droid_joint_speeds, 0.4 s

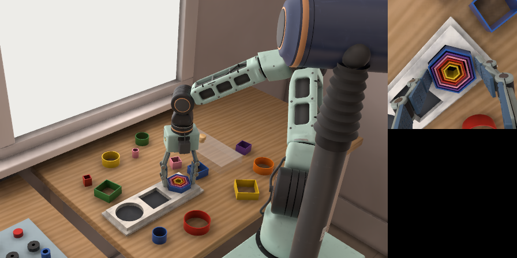R joints -121 -56 -112 113 -63 60 71, 472 -68 47, 0 0 -100, -51 -86 0, 75. Torso joints 385. Base. Camera -376 784 970, 58 -62 -52, -70 -71 7

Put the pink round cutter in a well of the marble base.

[-0.16, -0.07, 0.04, -0.40, 0.11, 0.23, -0.30, 0.73, 0.000, 0.000, 0.000, 0.000]
